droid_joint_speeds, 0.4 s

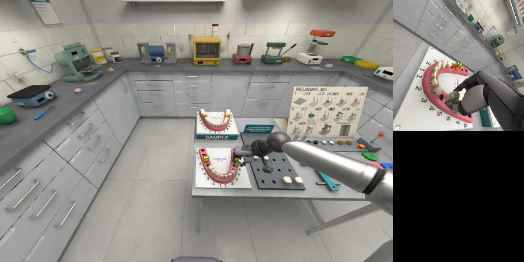R joints 123 68 49 109 -62 -45 -34, 471 -176 73, -1 -1 -100, 51 86 -1, 10, tips 13 22 104, 13 52 105, 5 38 54, -8 36 48. Torso joints 763. Base. Camera 135 0 567, 74 1 -67, 2 -100 0

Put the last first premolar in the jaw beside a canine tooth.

[-0.07, -0.03, -0.01, -0.04, 0.06, 0.04, -0.13, 1.00, 0.000, -0.019, 0.008, -0.003, 0.017, 0.010, 0.000, 0.000, 0.000, 0.000, 0.000, 0.000, 0.000, 0.000, 0.000, 0.000]
